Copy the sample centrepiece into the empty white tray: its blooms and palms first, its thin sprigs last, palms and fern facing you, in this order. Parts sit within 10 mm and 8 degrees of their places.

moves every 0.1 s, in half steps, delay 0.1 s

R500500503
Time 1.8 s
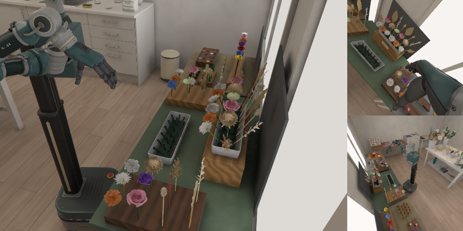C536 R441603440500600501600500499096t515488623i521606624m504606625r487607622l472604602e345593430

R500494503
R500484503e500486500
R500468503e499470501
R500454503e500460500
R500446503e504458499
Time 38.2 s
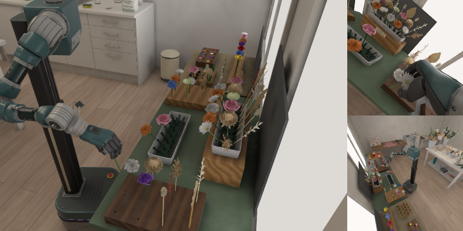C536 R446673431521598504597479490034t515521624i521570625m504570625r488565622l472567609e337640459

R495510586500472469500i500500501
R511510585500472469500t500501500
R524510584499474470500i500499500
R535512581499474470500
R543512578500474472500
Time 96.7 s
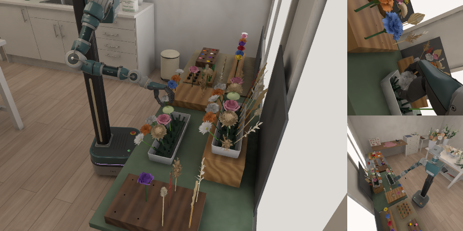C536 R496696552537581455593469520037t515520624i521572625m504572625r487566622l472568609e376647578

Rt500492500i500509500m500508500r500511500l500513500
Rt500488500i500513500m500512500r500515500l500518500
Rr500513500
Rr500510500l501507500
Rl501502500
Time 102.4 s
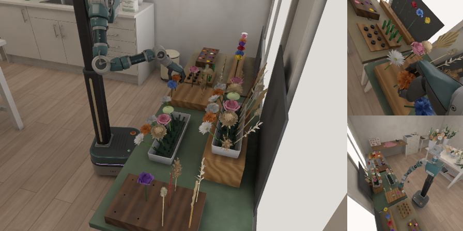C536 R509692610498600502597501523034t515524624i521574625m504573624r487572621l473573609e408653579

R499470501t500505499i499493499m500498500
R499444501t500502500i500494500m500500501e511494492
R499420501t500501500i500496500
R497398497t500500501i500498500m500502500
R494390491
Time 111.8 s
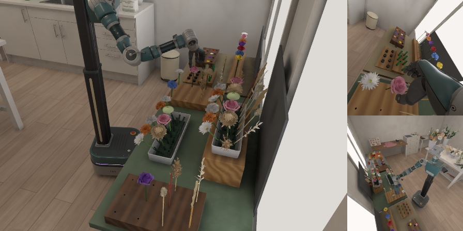C536 R536668622498600503553498585065t515507624i521587626m504587625r487587622l472589609e449642586

hold
hold
R496500501
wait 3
R499506504t500495500i500505500m500505500r500505500l500505499
R500518506t500494500i500506500m500506500r500506500l500506498
R500538506500498500500l500504499
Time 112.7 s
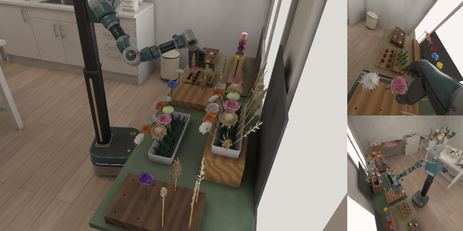C536 R536668622498600503553498585067t515506624i521588626m504588625r487589622l472590609e449642586

R500554506l500502499
R497560506
R497552506
R497536503
R499524501
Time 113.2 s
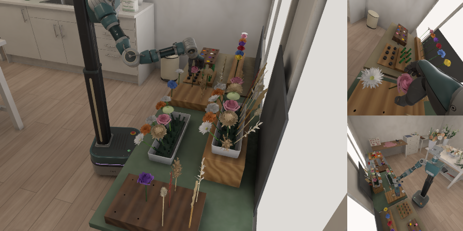C536 R536681623498600504552498585077t515501624i521593626m504592625r487593622l473592608e447645588

hold
R497502503
hold
hold
hold
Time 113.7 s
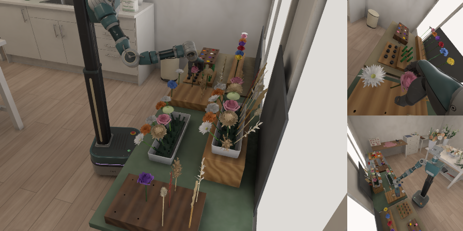C536 R536684623498600504552498585077t515501624i521593626m504592625r487593622l473591608e447646589

Rt500508500i500495499m500494500r500495500l500494501
Rt500513500i500490499m500489500r500489500l500488501
Rt500514500i500488500m500488500r500488500
Rt500512500i500487500m500488500r500488500l499494499
Rt500501500i500495500m500496500r500494500l499500499
Rt500504500i500497500r500494500l500498500
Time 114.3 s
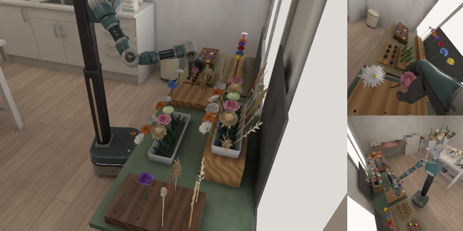C536 R536684623498600504552498585049t515515624i521579625m504579625r487580622l473579610e447646589

Rt500499500i500499500m500498500r500498500l500499500
Rt500504500i500496500m500495500r500496500l500496500
Rt500504500i500496500r500497500
Ri500496500m500496500
Rt500504500i500499500m500499500r500496500l500496500
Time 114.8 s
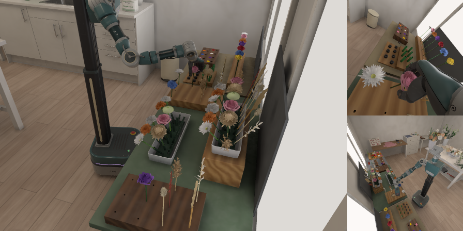C536 R536684623498600504552498585040t515519624i521574625m504574625r487574622l472575609e447646589

Rt501511498i500495499m500498499
Rt502519496i500492499m500496499
Rt501517496i500491498m500495498
R499492501i499490498m500493498r500497500l500498500
R499482501t500511498m500492499l500497500
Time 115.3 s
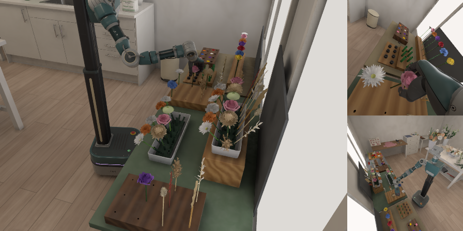C536 R536684623498600504552498585031t516526623i521571625m504573625r487570622l472572609e447646589

R499460501t500509499i499493500m500493499
R497440500t500507499i500497500m501495499
R496428493t500503500i500499500m500499499
R490434482t499500500i501500500m500500499
R483448457i500499500m500499500r500498500l500499500
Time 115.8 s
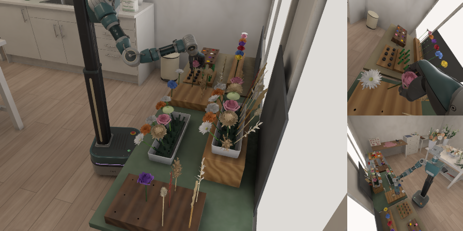C536 R536673622498600504552498585025t515528623i521568624m504569624r487567622l472569609e448644586

R472466429m500499501l500498500
R465482408497504500500t500498501i500500501r500498500
R460496399493510499500
R460504399487518499500r500499500l500499500
R461508401483526497500i500499500r500498500l500498500
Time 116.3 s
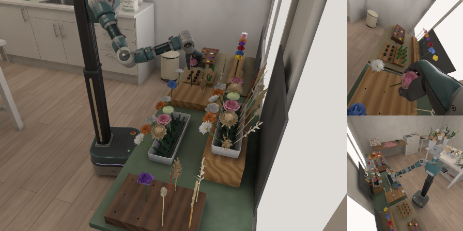C536 R531666606499600503554499584028t514525624i521569625m504568625r487565622l472567609e441640576

R461508401479530496500e437494461
R461508401479532496500
R461504401479532496500
R461500401479532496500
R462496402479530496500
